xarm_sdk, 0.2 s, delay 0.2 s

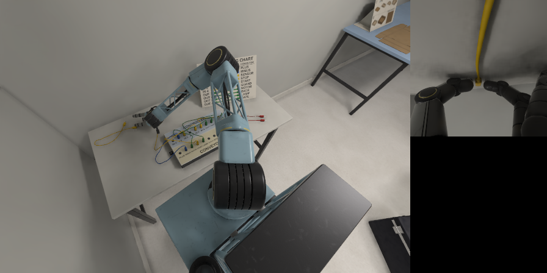R 822 -14 9, 66 -15 -73, 33 94 10, 19, tips 0 -22 157, 30 125 156, 0 20 160, -30 125 157. Base. Head -37 58. Camera -5 162 971, 43 -32 -85, -60 -80 0
arm.set_servo_cartesian([822.1, -14.1, 9.1, 172.3, 42.5, 155.5])
arm.set_gripper_position(106)
arm.move_thumb(0.0, -22.4, 157.4)
arm.move_index(30.3, 125.3, 156.5)
arm.move_middle(0.0, 19.9, 159.9)
arm.move_ring(-30.3, 124.7, 156.7)
base.move(0.0, 0.0, 0.0)
head.move(-37.0, 57.8)

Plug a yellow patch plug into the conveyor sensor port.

arm.set_servo_cartesian([822.2, -14.1, 5.9, 172.7, 42.5, 155.9])
arm.set_gripper_position(39)
arm.move_thumb(0.0, -17.2, 158.1)
arm.move_index(30.3, 124.9, 156.9)
arm.move_middle(0.0, 12.1, 159.9)
arm.move_ring(-30.3, 124.8, 156.7)
